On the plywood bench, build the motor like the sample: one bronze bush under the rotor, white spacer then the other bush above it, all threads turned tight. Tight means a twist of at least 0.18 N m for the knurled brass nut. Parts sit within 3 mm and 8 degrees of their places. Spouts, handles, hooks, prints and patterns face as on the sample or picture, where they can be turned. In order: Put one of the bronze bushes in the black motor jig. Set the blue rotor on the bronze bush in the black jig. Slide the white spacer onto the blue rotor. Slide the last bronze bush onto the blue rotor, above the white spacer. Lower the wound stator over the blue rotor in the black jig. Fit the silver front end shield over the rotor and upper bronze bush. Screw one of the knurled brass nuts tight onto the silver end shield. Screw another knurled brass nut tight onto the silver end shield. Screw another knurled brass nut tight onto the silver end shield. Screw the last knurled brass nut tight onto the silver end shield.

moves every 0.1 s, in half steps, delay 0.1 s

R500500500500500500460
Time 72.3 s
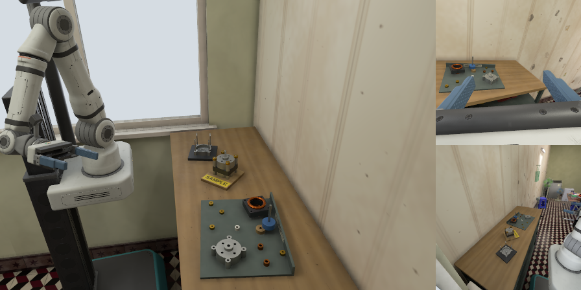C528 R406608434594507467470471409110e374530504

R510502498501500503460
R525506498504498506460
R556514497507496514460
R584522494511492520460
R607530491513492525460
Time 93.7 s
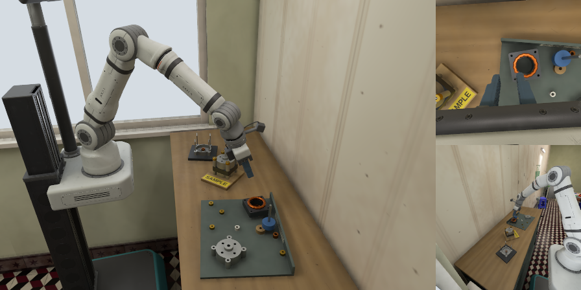C528 R524646472534594507519500402026e431543501

R548502394500520485500
R547504396501522483500
R544506408499526482500
R537508422500528480500
R523508449499526482500
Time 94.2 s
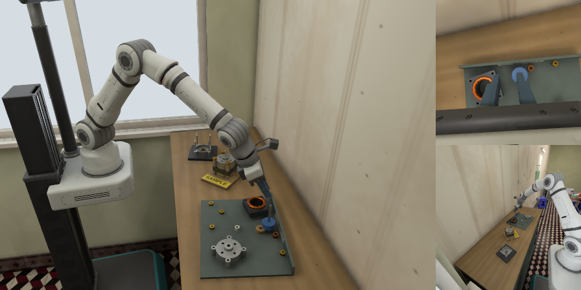C528 R536647445547588499499500400026e438552489

R511506472498522486500
R502504490498514490500
R501502498
hold
hold
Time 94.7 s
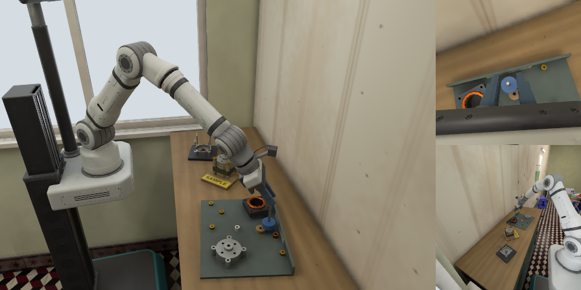C528 R539649439554584492486500401026e439553487

hold
R499516502
R498532504
R498548504
R498554504
R497554501
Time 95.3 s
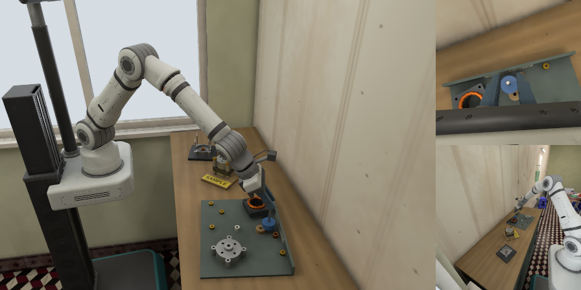C528 R539654440554584492486500401026e440555486

R500550500
R500542500
R500534500
R498518499
R498506499
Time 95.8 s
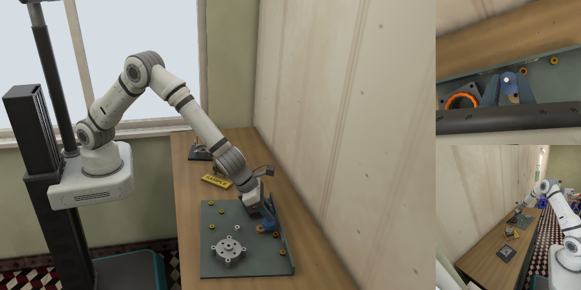C528 R538665440554584493486500401026e445560484

hold
R499500502499500502475
hold
hold
R500498500
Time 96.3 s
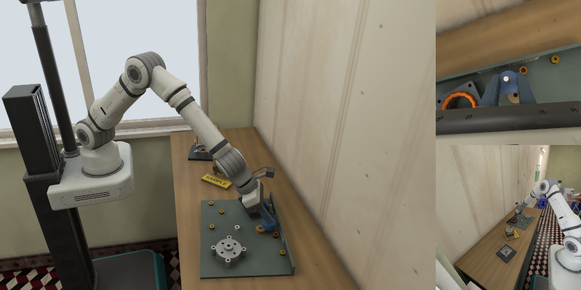C528 R538667440554584492486500401025e445560484

hold
hold
hold
hold
R500484500
R500464500501498498500
